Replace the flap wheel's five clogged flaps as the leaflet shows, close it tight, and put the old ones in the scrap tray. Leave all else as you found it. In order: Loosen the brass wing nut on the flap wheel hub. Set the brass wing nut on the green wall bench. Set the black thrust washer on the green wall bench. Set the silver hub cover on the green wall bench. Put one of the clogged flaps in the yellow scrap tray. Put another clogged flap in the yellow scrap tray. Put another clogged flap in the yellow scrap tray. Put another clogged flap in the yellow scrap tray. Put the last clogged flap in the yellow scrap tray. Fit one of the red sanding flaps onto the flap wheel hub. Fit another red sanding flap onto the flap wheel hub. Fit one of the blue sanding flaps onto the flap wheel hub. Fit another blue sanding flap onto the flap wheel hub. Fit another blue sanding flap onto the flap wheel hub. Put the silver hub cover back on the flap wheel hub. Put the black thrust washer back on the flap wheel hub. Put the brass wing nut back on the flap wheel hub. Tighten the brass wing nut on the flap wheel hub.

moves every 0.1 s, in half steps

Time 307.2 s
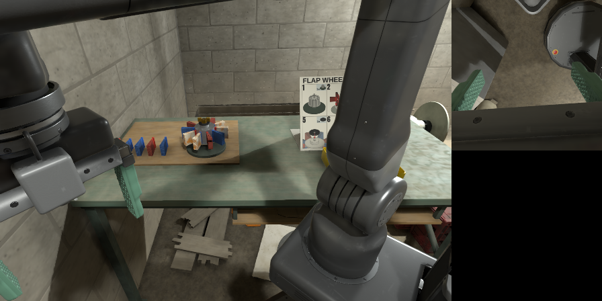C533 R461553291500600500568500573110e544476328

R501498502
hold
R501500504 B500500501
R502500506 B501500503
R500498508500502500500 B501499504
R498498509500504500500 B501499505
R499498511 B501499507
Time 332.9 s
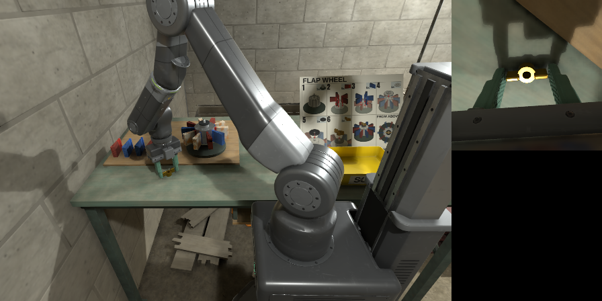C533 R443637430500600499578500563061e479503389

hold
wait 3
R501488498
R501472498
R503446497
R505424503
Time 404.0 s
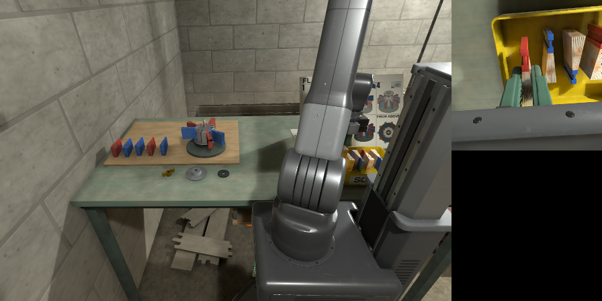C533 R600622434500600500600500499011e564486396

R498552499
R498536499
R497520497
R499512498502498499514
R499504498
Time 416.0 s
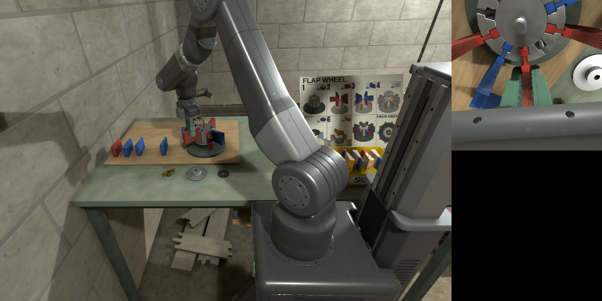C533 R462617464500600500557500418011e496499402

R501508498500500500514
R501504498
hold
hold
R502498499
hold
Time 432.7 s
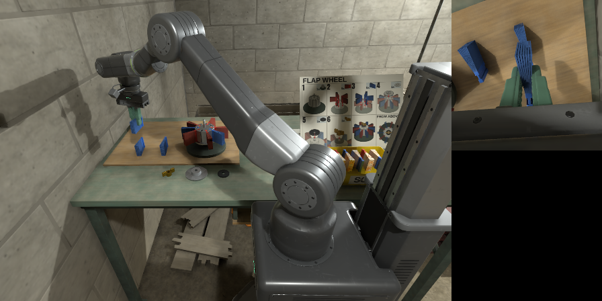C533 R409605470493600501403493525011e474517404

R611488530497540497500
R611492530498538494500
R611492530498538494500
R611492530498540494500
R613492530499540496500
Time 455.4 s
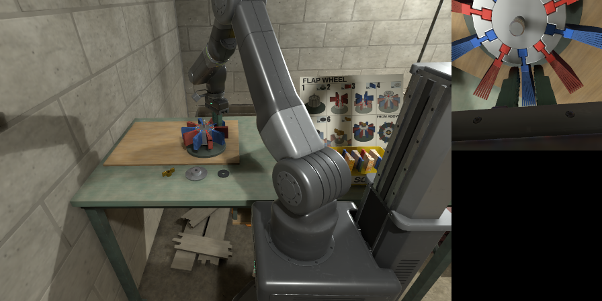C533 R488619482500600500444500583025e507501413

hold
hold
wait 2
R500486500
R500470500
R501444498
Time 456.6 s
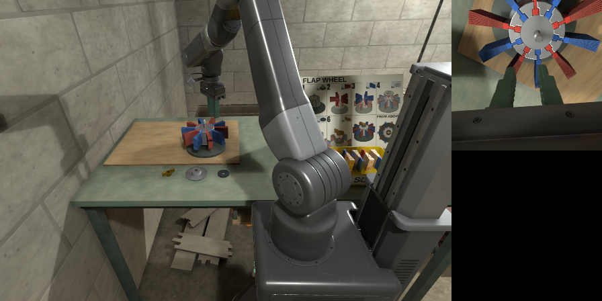C533 R485601472500600501444500583038e511490399

R465506400
R465514400
R465522402
R468528403
R469538407
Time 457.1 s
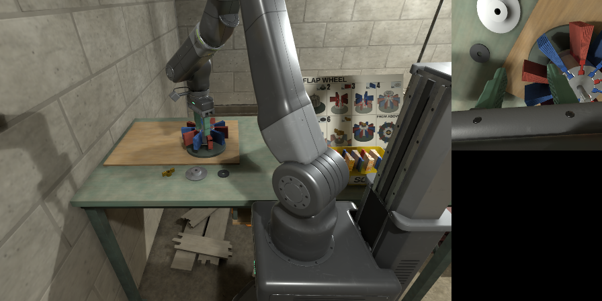C533 R475605446500600501444500583050e509485385

R470550413
R475568430
R482578447
R491578469
R498566486
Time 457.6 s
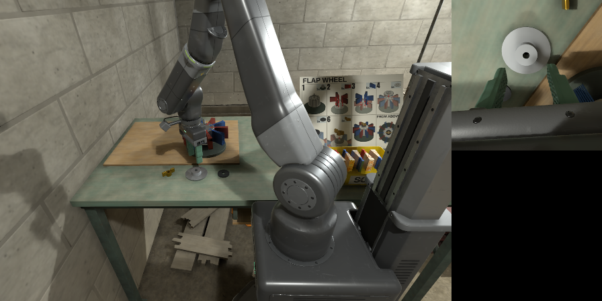C533 R469623430501600500444500583050e498489385

R501544496
R501524498
R501510498
R501506498
hold
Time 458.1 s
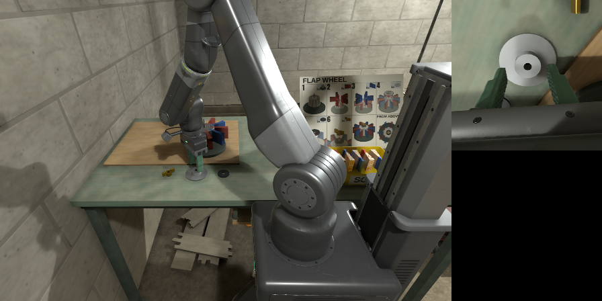C533 R469630429500600500444500583050e494493388

hold
hold
R500506500
R498516501
R498522499
R499522498
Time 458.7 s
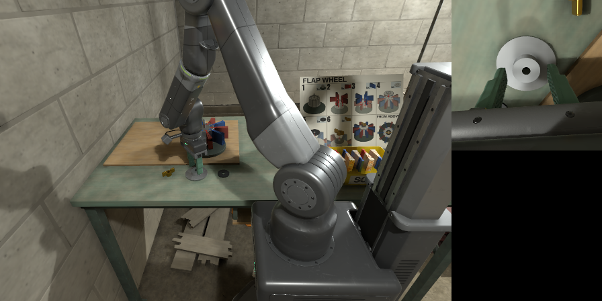C533 R469634430500600500444500583050e492494390

R501516498
R502510499
hold
hold
R501498498500500500472
hold
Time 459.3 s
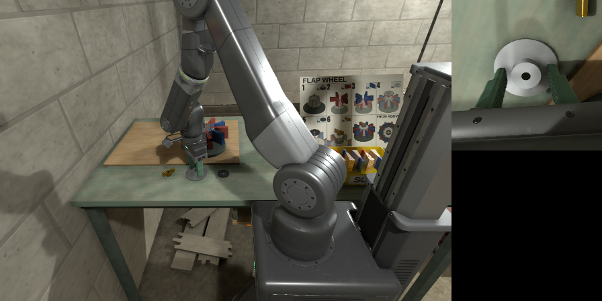C533 R469637430500600500444500583050e490496391

hold
hold
hold
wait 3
R501484498
R501468498
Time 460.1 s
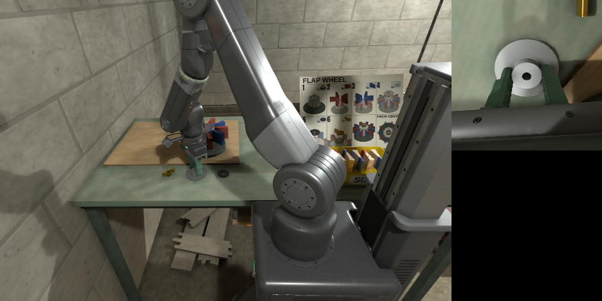C533 R469636430500600500444500583035e491496391

R501438498
R502414501
R504400513
R507398531
R510408555
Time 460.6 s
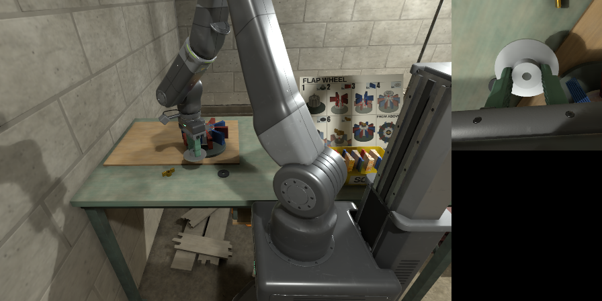C533 R469614433500600500444500583035e504486382

R512422576
R514438590
R516450597
R517462601
R517470599
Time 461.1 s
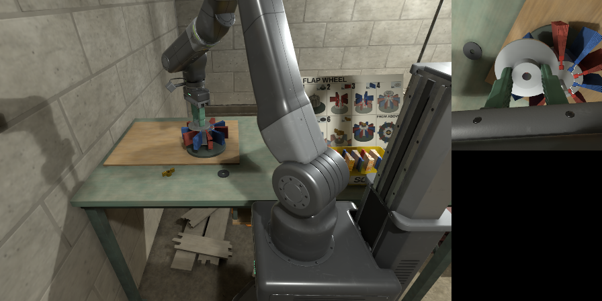C533 R473598457500600500444500583035e508487390

R515484587
R513498571
R509508543
R503514518
R501510502
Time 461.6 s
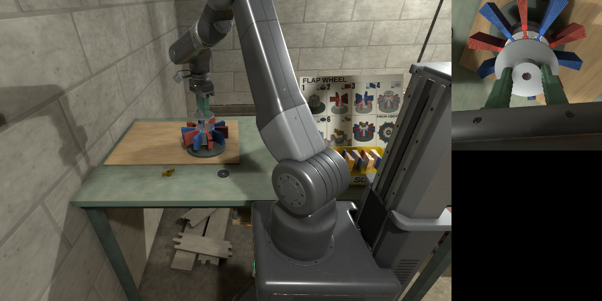C533 R475598473500600500444500583035e507492400

R502504499
R502500499
hold
hold
hold
R501502496
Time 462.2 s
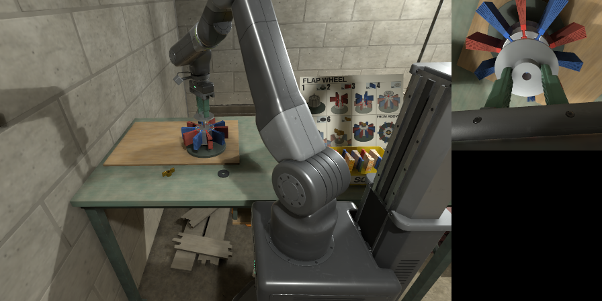C533 R475599474500600500444500583035e507493400

R501508496
R501512498
R501512498
R501510498
R501508498
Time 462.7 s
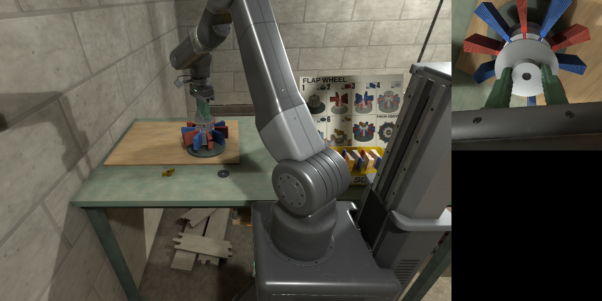C533 R475602473500600500444500583035e506493401

R501506498
hold
hold
hold
R501510498
R501522498
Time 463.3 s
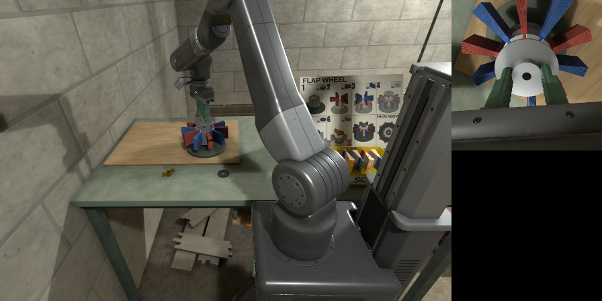C533 R475604473500600500444500583035e505494402

R501528498
R501524498
R499528498
R499532498498500501515
R501510498
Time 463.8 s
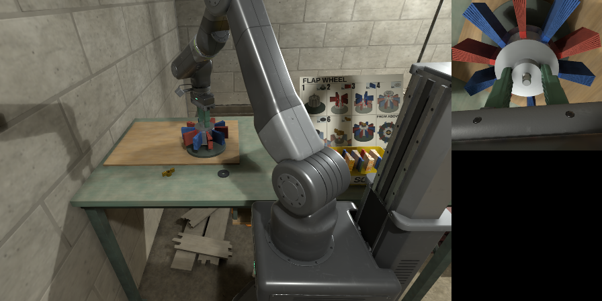C533 R475611473500600500444500583035e504496404

R503498497
hold
hold
hold
R501484498
R501466498
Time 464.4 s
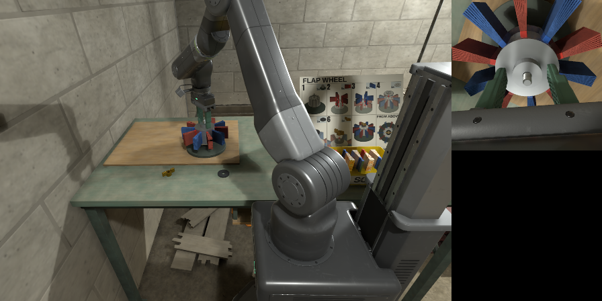C533 R475610473500600500444500583050e504496404

R501442498
R503428495
R511444474
R521474450500500500506
R530510425
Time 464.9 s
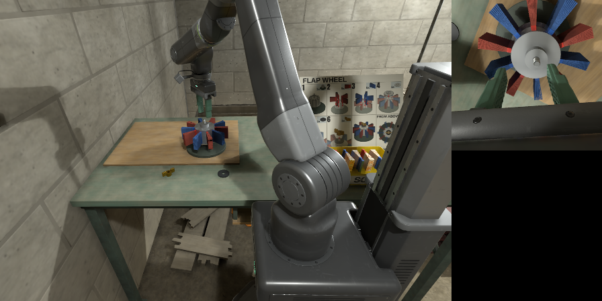C533 R478597468499600500444500583050e509489396

R536534410
R540546403
R542548400
R540554403
R538560408
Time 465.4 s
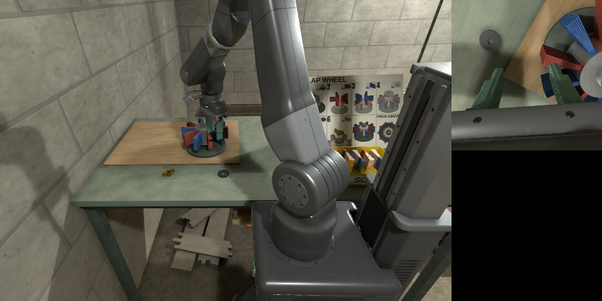C533 R488609443499600500444499583056e514483385

R533572420
R528582431
R518584455
R510574478
R504554493
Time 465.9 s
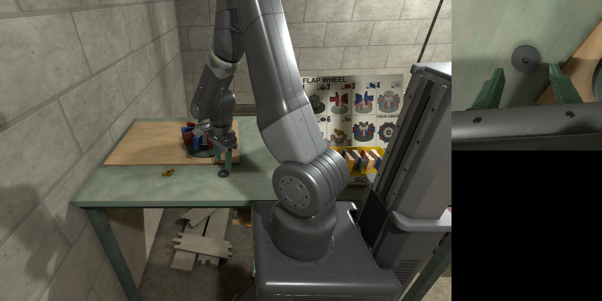C533 R494628429500600500444500583056e507488390

R501532496
R499514498
R499504498
hold
hold
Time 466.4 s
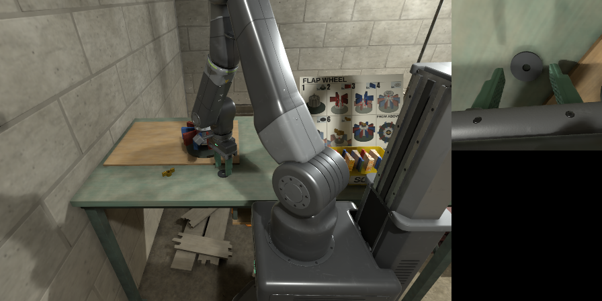C533 R494634429499600500444500583056e504490393

R501510498
R501520498
R501522498
R500514500
R502506499
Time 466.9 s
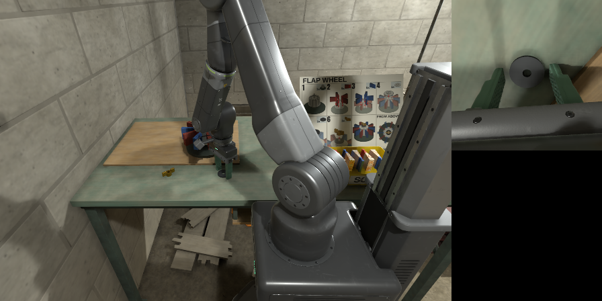C533 R494638429500600500444500583056e501493396

hold
hold
R499500498500500500474
hold
hold
hold
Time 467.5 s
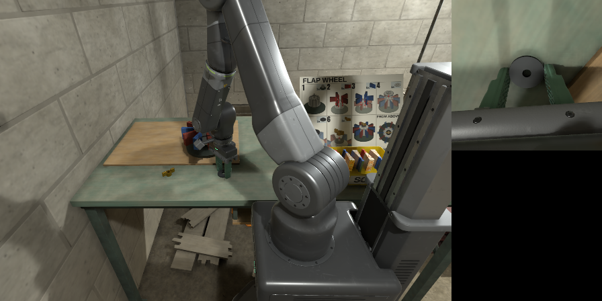C533 R494638429500600500444500583043e501493397

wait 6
R499500498
hold
hold
hold
R499486498
R499468498
R501440498
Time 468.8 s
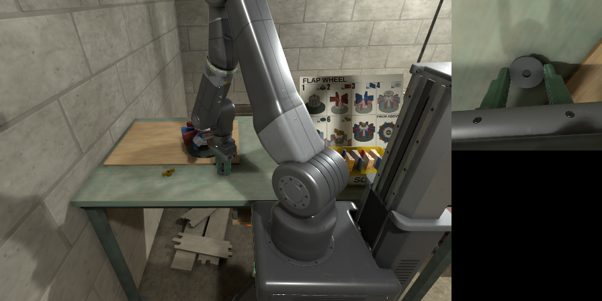C533 R494634429500600500444500583042e503491394

R500416500
R494402514
R487402533
R477414557
R468432576
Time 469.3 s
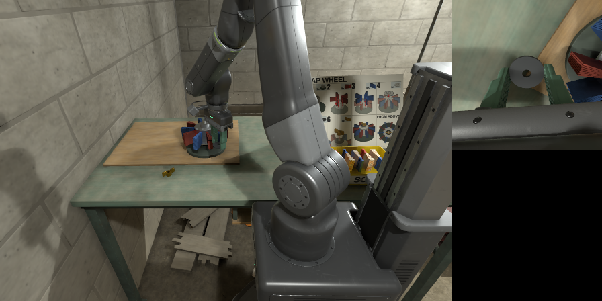C533 R490610438499600500444500583042e515482382

R462450590
R460464597
R460476599
R460484597502500499500
R465488585
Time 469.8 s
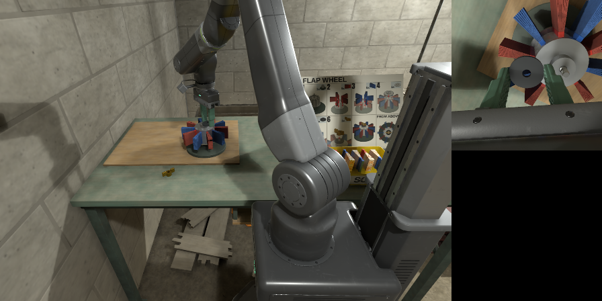C533 R479602464500600500444500583042e510488394

R470490569
R480492545
R489496526
R495498512
hold
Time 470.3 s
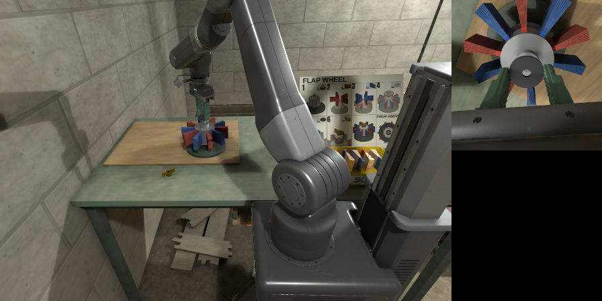C533 R475601473500600500444500583042e506493401

hold
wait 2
R502502499
R502506499
R502510499
R501512498
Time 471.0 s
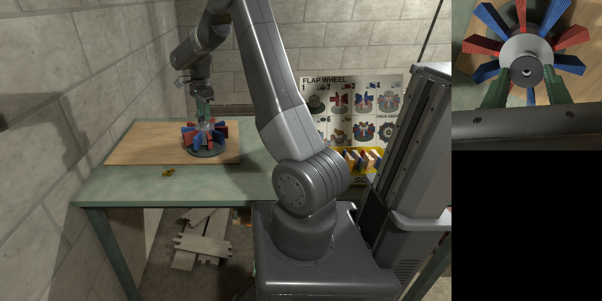C533 R475603473500600500444500583042e506494401

R501512498
R501510498
R501506498
hold
hold
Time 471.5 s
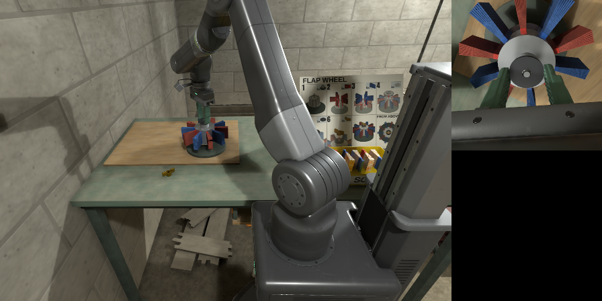C533 R475605473500600500444500583042e505494402

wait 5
R501504498
R501510498
R502512499
R502508499500500500514
R501504498
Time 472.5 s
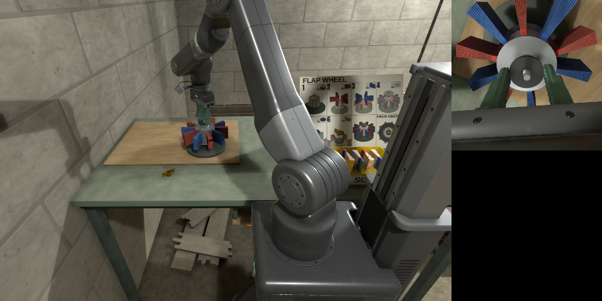C533 R476608473500600500444500583042e504495403

hold
hold
hold
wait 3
R502484499
R501468498
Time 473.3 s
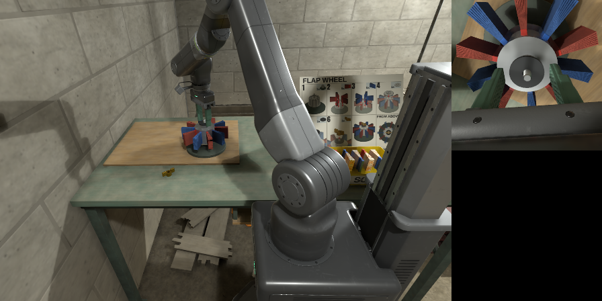C533 R475607473500600500444500583056e505495403

R499448496
R495440491500502500500
R481460470500516500500
R463492446500532500506
R450522427500538500500
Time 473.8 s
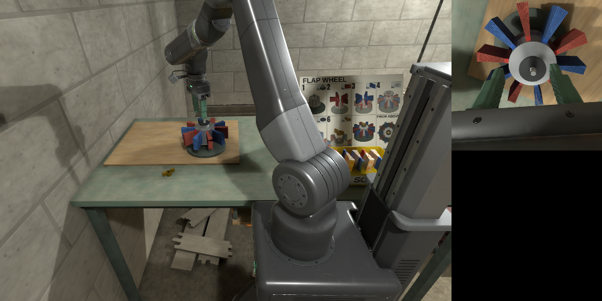C533 R471597467500600500454500589056e506490396

R443538419500540500500
R440546415500540500500
R440546415498540501500
R442546415498540501500
R442548415501540502500
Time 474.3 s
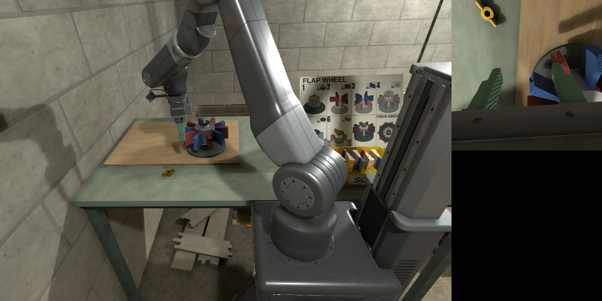C533 R455609446501600500489500599062e497491388

R445554418501540502500
R450560427500540500500
R463564446498540501500
R478562467499538502500
R492548486501540502500
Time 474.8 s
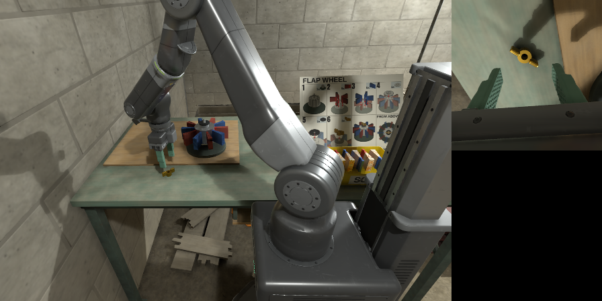C533 R444624430501600500522500598062e485496385

R498530494500542500500
R501512498500548500500
R502502499501554502500
R502498499501558502500
R503498497500554500500
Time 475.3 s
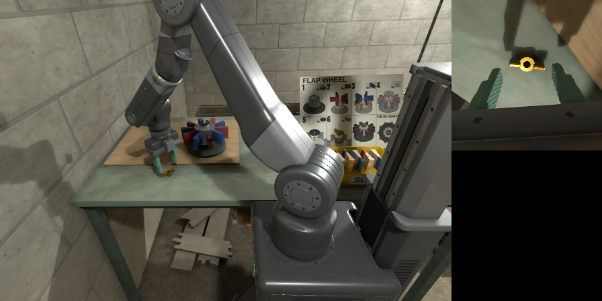C533 R443630429500600500566500575062e483499386

R501498498500534500500
R501498498500514500500
hold
hold
R502512499
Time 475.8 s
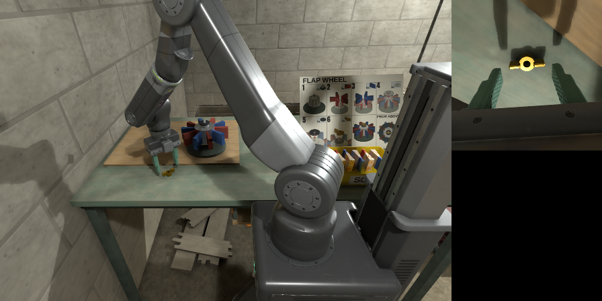C533 R443630429500600500577500563062e482499386

R501524502
R500530500
R502526499
R501520498
R501512498
